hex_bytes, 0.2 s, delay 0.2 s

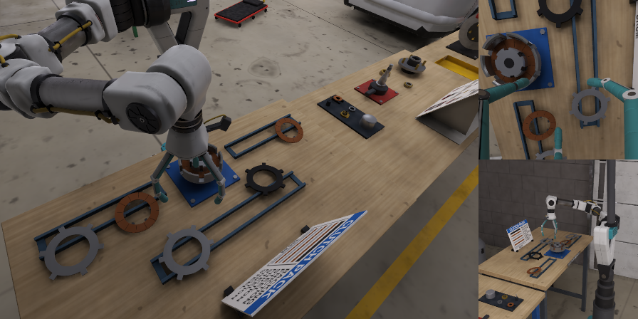R -72 504 339, 0 100 1, 1 1 -100, 123, tips 0 -68 199, 59 34 200, -59 34 199. Base. Camera 621, 6 76 65, 100 -8 0

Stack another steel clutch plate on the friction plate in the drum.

80E9B591880380588A4B0800800800800800800800800800800800800
